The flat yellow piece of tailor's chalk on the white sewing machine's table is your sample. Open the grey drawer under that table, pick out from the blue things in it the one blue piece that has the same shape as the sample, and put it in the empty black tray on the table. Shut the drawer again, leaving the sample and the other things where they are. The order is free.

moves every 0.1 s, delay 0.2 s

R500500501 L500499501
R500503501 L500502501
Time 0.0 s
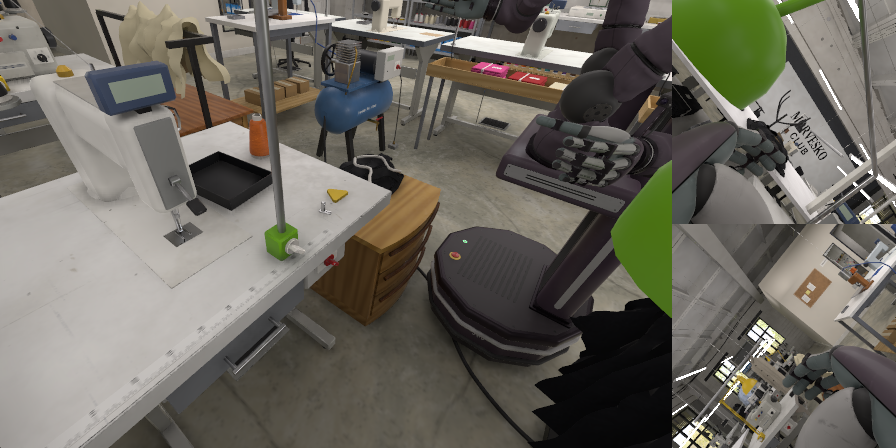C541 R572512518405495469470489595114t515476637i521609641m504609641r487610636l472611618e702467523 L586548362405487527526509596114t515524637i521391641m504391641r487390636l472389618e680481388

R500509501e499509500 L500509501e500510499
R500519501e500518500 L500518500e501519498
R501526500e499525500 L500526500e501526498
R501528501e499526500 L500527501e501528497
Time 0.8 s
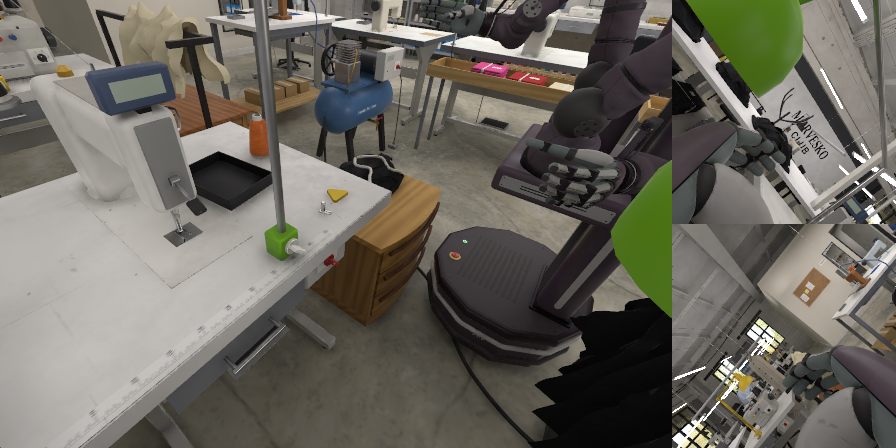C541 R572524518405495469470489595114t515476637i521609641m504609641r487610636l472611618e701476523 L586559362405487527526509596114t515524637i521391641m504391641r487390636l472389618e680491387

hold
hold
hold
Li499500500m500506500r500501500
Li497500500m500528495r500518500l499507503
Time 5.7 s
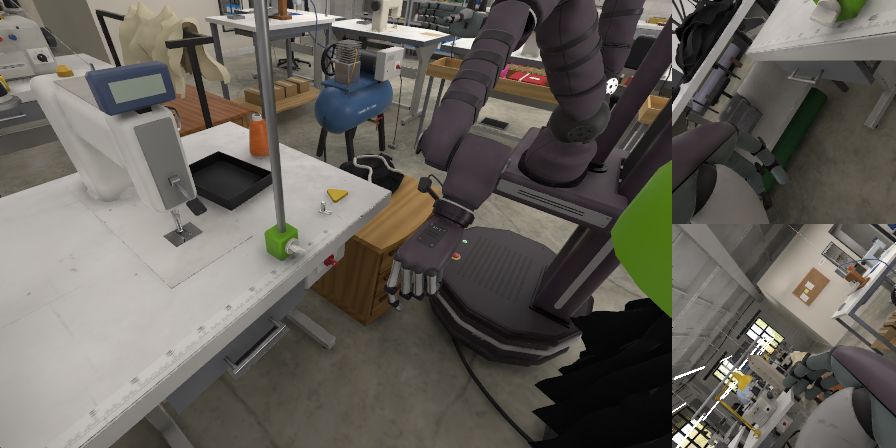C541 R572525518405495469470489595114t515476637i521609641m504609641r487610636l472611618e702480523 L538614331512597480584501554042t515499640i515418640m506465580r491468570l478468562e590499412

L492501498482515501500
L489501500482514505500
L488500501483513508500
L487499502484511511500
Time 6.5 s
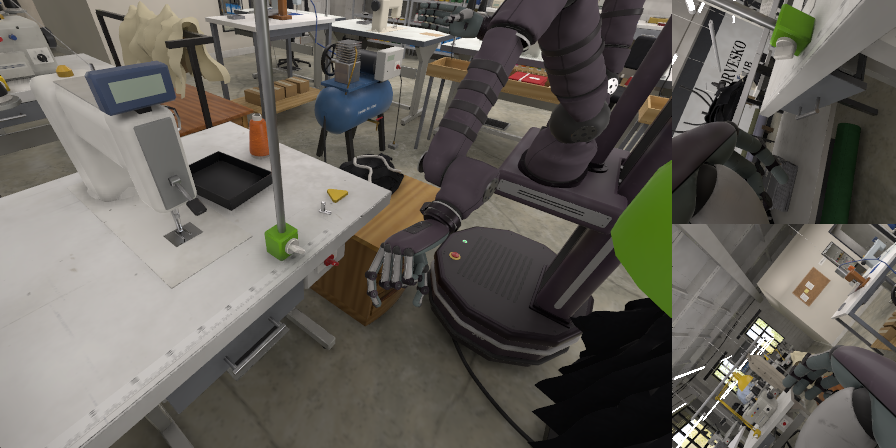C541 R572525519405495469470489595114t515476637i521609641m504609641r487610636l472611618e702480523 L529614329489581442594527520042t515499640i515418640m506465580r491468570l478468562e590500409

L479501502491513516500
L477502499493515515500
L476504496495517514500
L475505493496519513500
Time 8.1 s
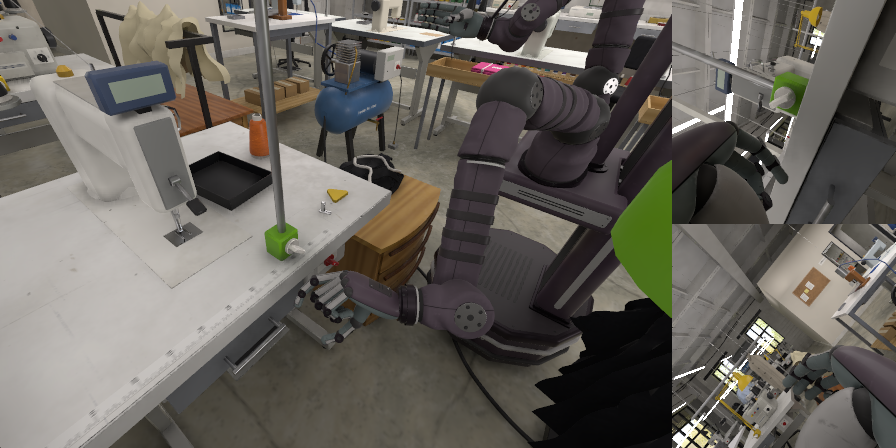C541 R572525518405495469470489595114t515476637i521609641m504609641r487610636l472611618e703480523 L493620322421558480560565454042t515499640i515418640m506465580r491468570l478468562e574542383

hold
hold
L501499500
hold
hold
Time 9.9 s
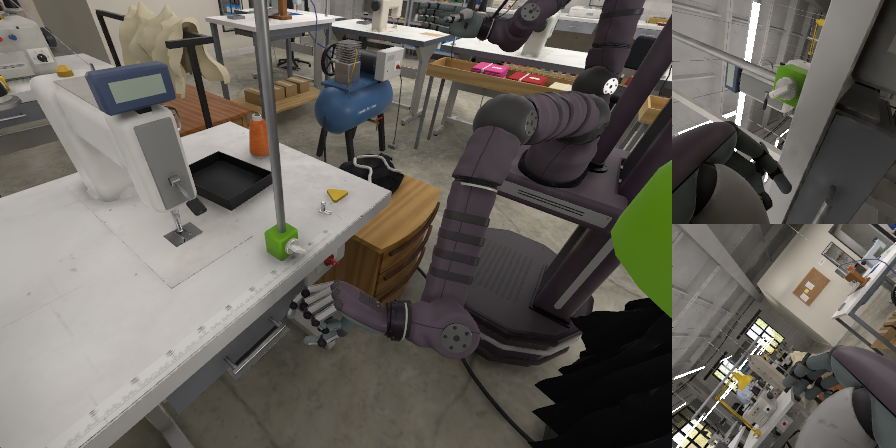C541 R572525518405495469470489595114t515476637i521609641m504609641r487610636l472611618e702480523 L487623320416552485553574458023t515487640i515432640m506465580r491468570l478468562e574553378

L478511495504499506500t500499499i500505499
L480509496502499504500t501487497i502517495m500500497r500499498l500500498
L483507498t500495499i500504499m500500499r500499500l500501500
L489505498t501484497i501511496m500500497r500499498l500500498
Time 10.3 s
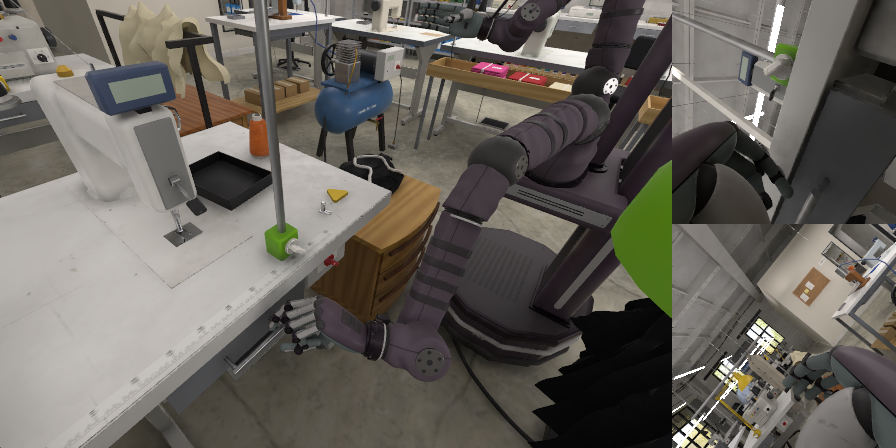C541 R572525518405495469470489595114t515476637i521609641m504609641r487610636l472611618e703480523 L478628318410543490544583465016t515482640i515437640m506465580r491468570l478468562e576570374

Lt499504501i498490503m500500502r500500502l500500501
L499499500t499505502
Li499489503l500500502
Lt500503501i500496501
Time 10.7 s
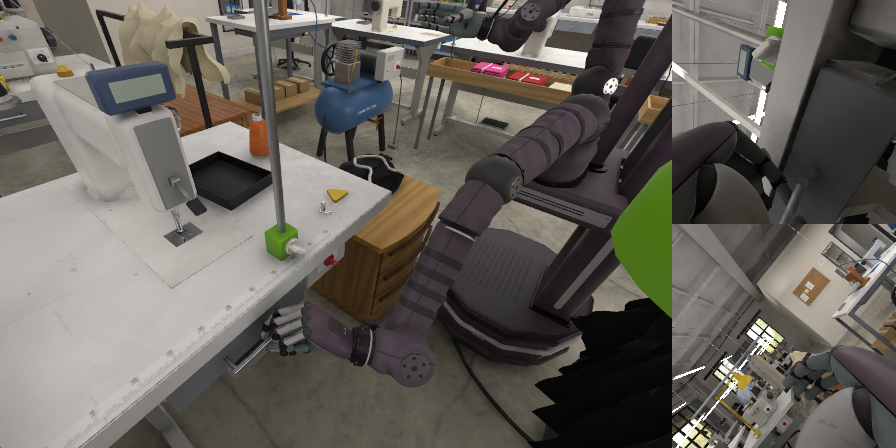C541 R572525518405495469470489595114t515476637i521609641m504609641r487610636l472611618e703480523 L473631317410542490543584466000t516471637i516446637m507465578r491467568l478468561e578578374

Li500499500
hold
Lt500494500i500505500
Li500504500
Li500504500
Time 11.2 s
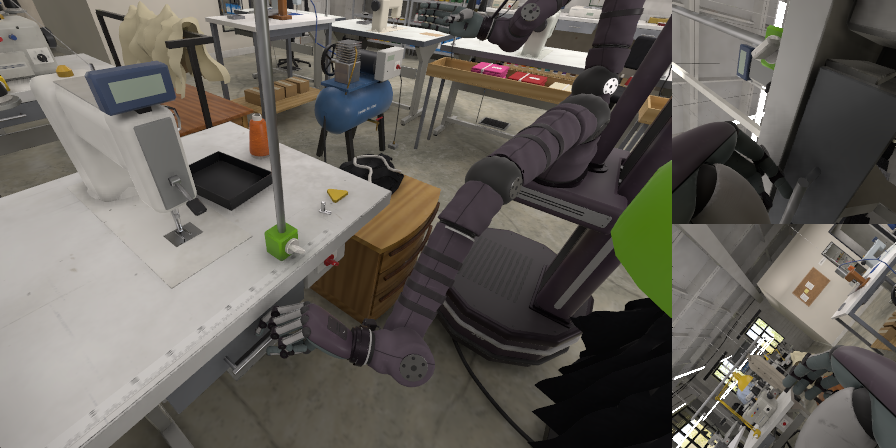C541 R572525518405495469470489595114t515476637i521609641m504609641r487610636l472611618e703480523 L473631317410542489543584466013t515479640i515436640m507465580r491468570l478468563e577578374

Lt500495500i500505500
Lt500496500
Lt500496500i500505500
Lt500496500i500505500
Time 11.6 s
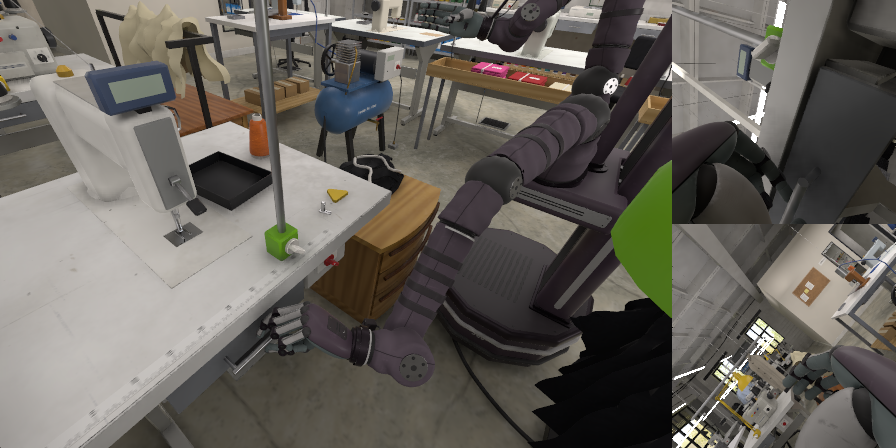C541 R572525518405495469470489595114t515476637i521609641m504609641r487610636l472611618e703480523 L473631317410542489543584466003t515472640i515442641m507465580r491468570l478468563e577578374

Lt500495500i500505500
Lt500498500i500505500
Lt500501500i500505500
Lt500498499i500501499
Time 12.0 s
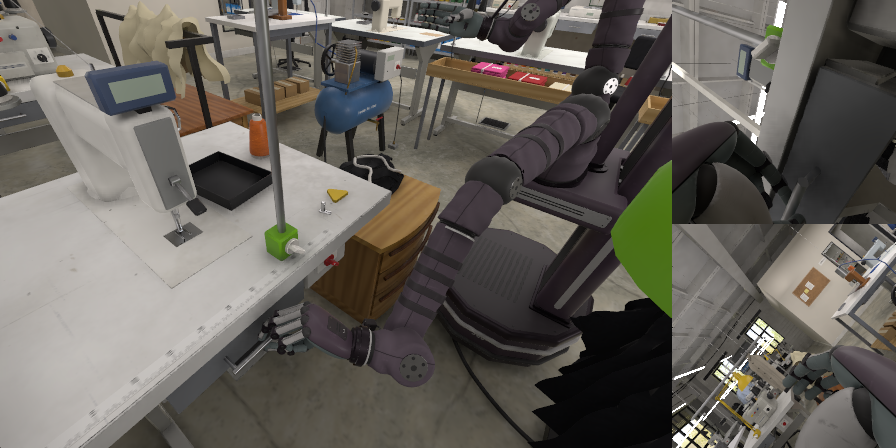C541 R572525518405495469470489595114t515476637i521609641m504609641r487610636l472611618e703480523 L473631317410542489543584466000t515468640i515447641m507465580r491468570l478468563e577578374

Lt500492498i500505498m500500499r500500499l500500499
Lt501489497i501506497m500500496r500500496l500500497
Lt501491498
L503498500i501507497m500500496r500500496l500500497
L509498495t500492498m500500496r500499496l500499497
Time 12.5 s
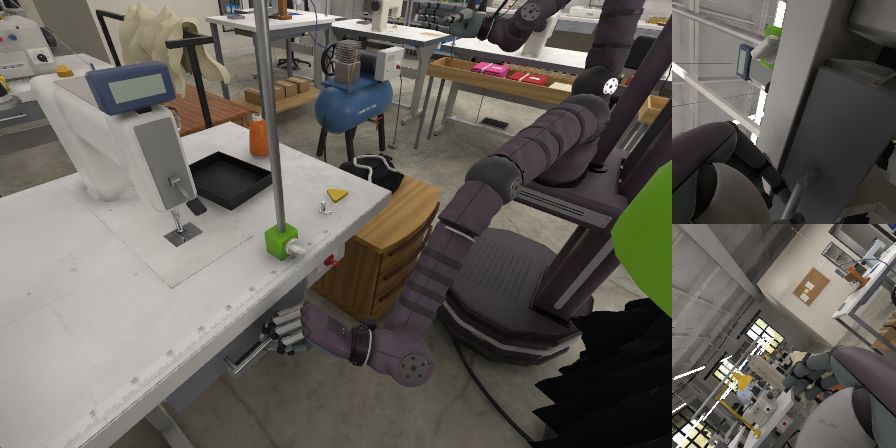C541 R572525518405495469470489595114t515476637i521609641m504609641r487610636l472611618e703480523 L473631317410542489543584466000t515467640i515449641m507465579r491468569l478468562e577578374

L516498489m500500496l500499497
L525498482t500490497i501509496m500500496r500499497l500499497
L530498479t501489496i502511495m500500496r500499497l500499497
L533498476t501487496i502513494m500500496r500499497l500499497
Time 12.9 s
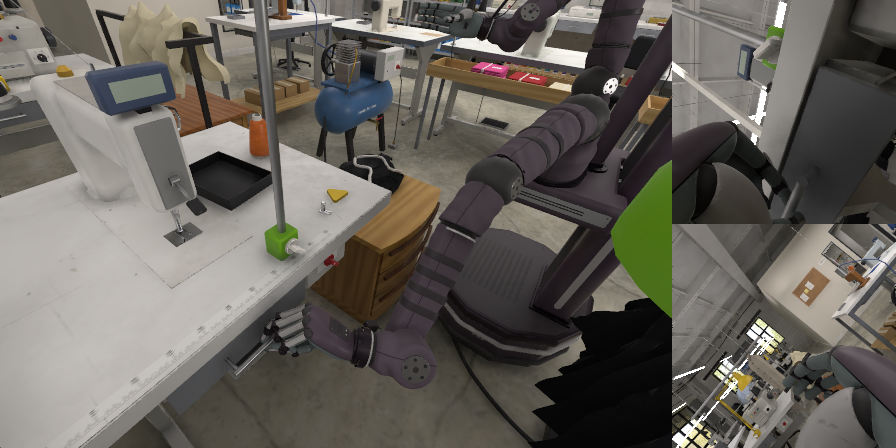C541 R572525519405495469470489595114t515476637i521609641m504609641r487610636l472611618e703480523 L474631316410542490543584466000t515466640i515449641m507465573r491467564l478468558e578578373

L533497476t501486496i502514494m500500496r500499497l500499497
L534497476t501485495i502515493m500499497r500499497
L534497476l499499498
L534497476m500498498r500498498l499499499
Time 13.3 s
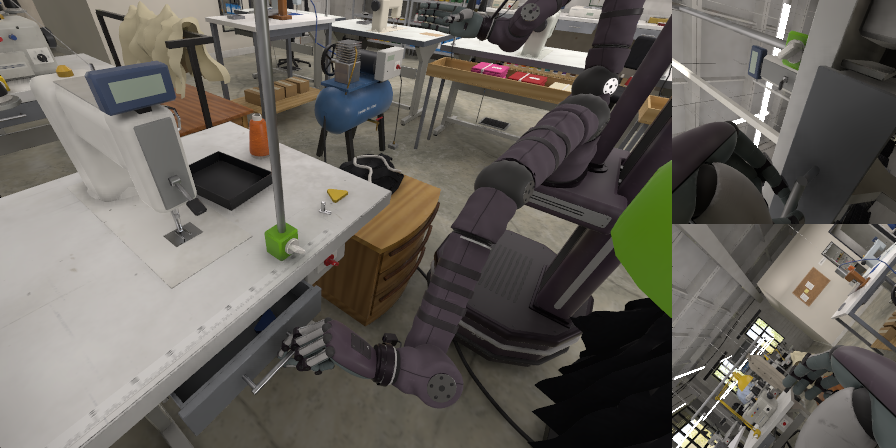C541 R572525518405495469470489595114t515476637i521609641m504609641r487610636l472611618e703480523 L483631309410542490543584466000t515465639i515449640m507465568r491465560l478466554e581578369

L533497477l499498499
L529497480
L523497484
L515497490
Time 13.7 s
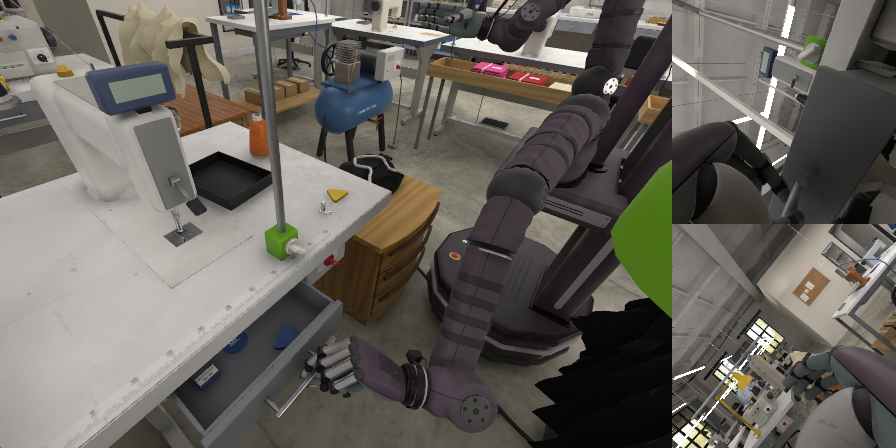C541 R572525518405495469470489595114t515476637i521609641m504609641r487610636l472611618e703480523 L493631301410542490543584466000t515465639i515450640m507463566r491463557l477465552e586579364

hold
L505497498
hold
L503497499
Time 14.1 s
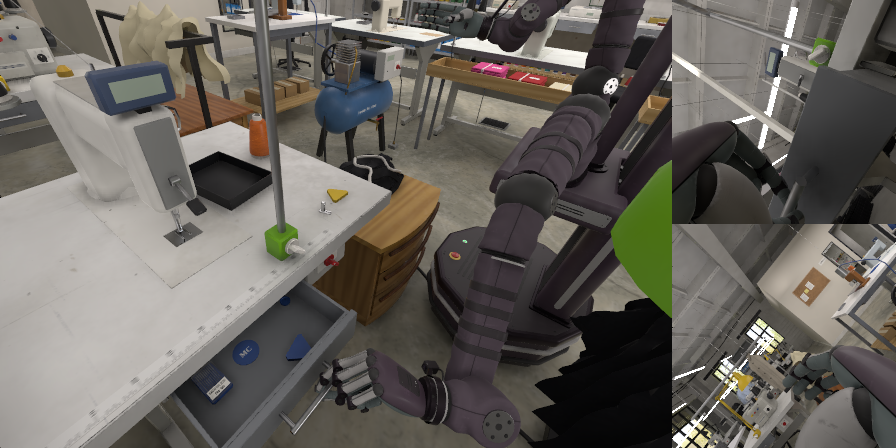C541 R572525518405495469470489595114t515476637i521609641m504609641r487610636l472611618e703480523 L499631296410542490543584466000t515465639i515450640m507463565r491463557l477464552e589580362

hold
Lt500493498i501507497
Lt499500500i500501500
Lt500502500i500498500
Lt500504500i500496500
Lt500511500i500490500m500501502r500502503l500501503
Lt500525499i500476499m500504505r500502506l501502505
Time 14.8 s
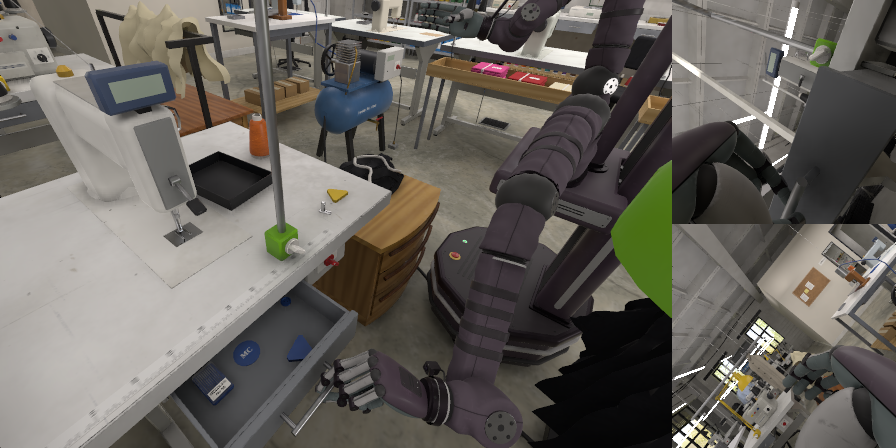C541 R572525518405495469470489595114t515476637i521609641m504609641r487610636l472611618e703480523 L499631296410542490543584466000t516468640i515448641m507463565r491463557l477464552e589580362

Lt500525500i501476500m500502510r500502506l501502505
L501499501t499517500i500484500m499501511r500501507l500501505
Lt499505500r500502506l500502505
Lm500500505r500502505l500502505
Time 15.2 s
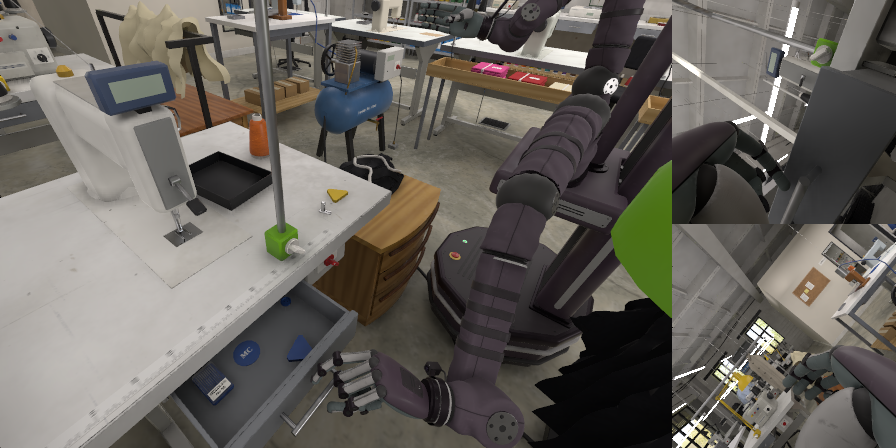C541 R572525518405495469470489595114t515476637i521609641m504609641r487610636l472611618e702480523 L499631296410542489543584466032t515492640i515424640m507466573r491466563l478466557e589580362

Lm500500502r500501503
hold
L501498501r500500501
hold
hold
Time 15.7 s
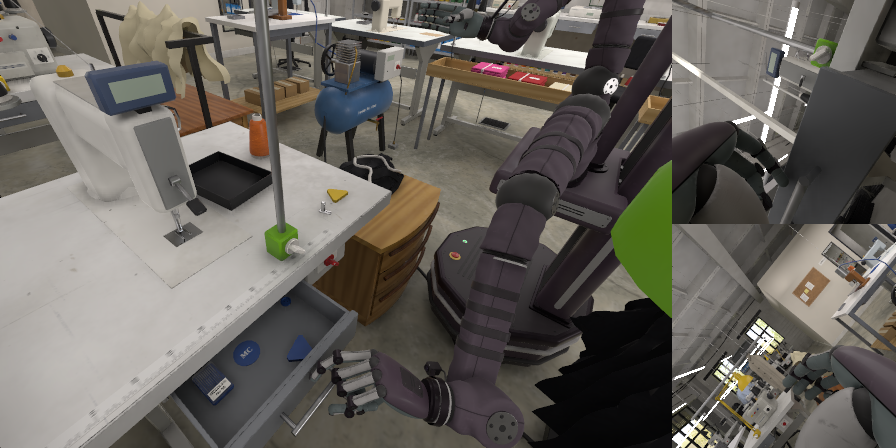C541 R572525518405495469470489595114t515476637i521609641m504609641r487610636l472611618e703480523 L499631296410542489543584466035t515494640i515422640m506465580r491467569l477468562e589580362

hold
L506496501
L516491503
L520484504502497498500
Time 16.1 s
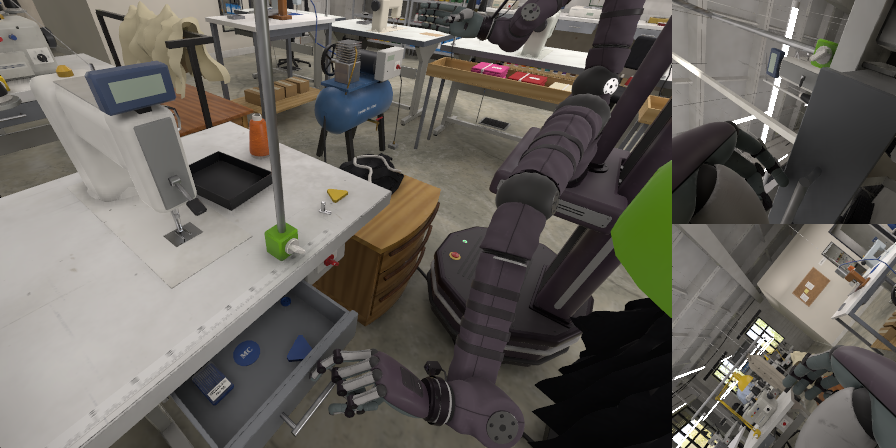C541 R572525518405495469470489595114t515476637i521609641m504609641r487610636l472611618e703480523 L500631296410542489543584466035t515494640i515422640m506465580r491468570l477468562e589580362

L518478505505492495500
L510475505508487492500
L504475506509484490500
L500475506510483489500
